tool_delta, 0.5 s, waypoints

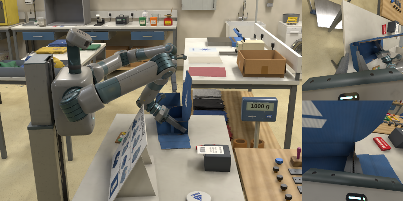R 158 789 1804, 80 58 -16, -18 -2 -98, 2. L 131 666 2143, 7 83 -55, 3 -55 -83, 30. Base. Camera 1617, -1 33 95, 100 2 0

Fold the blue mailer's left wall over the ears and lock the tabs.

R496499502500500498498 L505467539469502497500 B500500500
